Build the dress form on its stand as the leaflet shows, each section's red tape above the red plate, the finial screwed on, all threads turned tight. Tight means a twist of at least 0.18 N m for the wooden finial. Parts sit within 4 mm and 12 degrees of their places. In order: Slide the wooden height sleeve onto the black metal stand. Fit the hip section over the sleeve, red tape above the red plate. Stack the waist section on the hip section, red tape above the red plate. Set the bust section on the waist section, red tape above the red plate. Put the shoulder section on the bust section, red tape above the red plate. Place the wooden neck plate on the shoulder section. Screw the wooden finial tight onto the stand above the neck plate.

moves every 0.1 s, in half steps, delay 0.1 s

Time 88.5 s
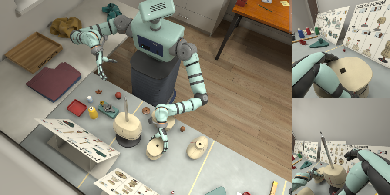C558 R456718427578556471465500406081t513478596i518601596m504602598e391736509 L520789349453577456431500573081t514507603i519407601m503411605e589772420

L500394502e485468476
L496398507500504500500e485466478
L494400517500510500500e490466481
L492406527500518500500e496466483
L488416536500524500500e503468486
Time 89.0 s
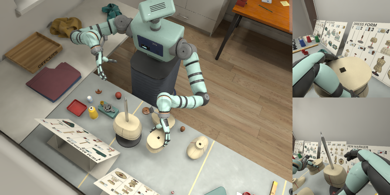C558 R456718426578555471465500406081t513478596i518601596m504602598e391736510 L519762352451577458436500576081t514508603i519405601m503410605e587762415

L484422543500528500500
L481424545500532500500t498477502m501522501
L481424547500532500500
L483426547500532500500
L483426545502532500500i498528506
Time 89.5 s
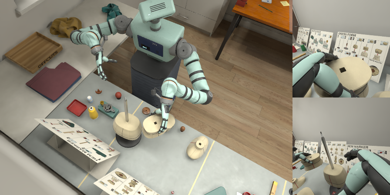C558 R456718427578556471465500406081t513478596i518601596m504602598e391736509 L514741364442577473459501591081t514509603i519405601m503410605e588753412

L481424547501532502500
L480428549500532502500
L480436551500534500500t497477502
L480446551500536500500e481482492
L478456550500536500500
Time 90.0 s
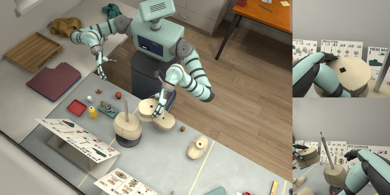C558 R456718427578556471465500406081t513478596i518601596m504602598e391736509 L508723378436577493489501599081t513509603i519405601m503410605e588742409

L478466550502536500500
L478470552501538502500t498478502i498529506m501523501
L478470552501538502500
L478470552500536500500e471496493
L478470552500536500500e467496492
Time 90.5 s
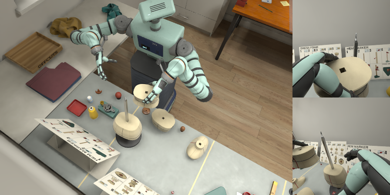C558 R456718427578556471465500406081t513478596i518601596m504602598e391736509 L502715392438577515524500597081t513509603i518406601m503410605e584739407

L478470552502536500500t498479501e469494493
L485476540502528500500
L494486519
hold
hold
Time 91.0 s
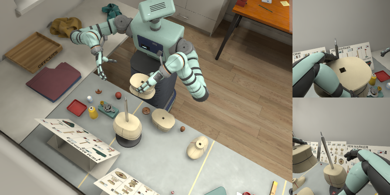C558 R456718427578555471465500406081t513478596i518601596m504602598e391736510 L498710402443577529545500589081t513508603i519405601m503410605e578736406

hold
Li498530505m502524500
L495476495500502502500
L486436482
L479408475498500501500e452434493
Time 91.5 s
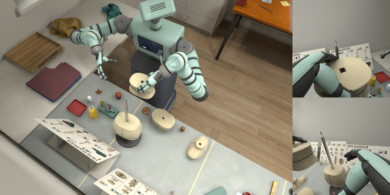C558 R456718427578556471465500406081t513478596i518601596m504602598e391736510 L497706400442576530546500589081t513507603i518406601m503410605e577735406

L478402472498500501500e445432498
L474406469499500504500e440434502
L471412465
L463434455497500503500
L452466440
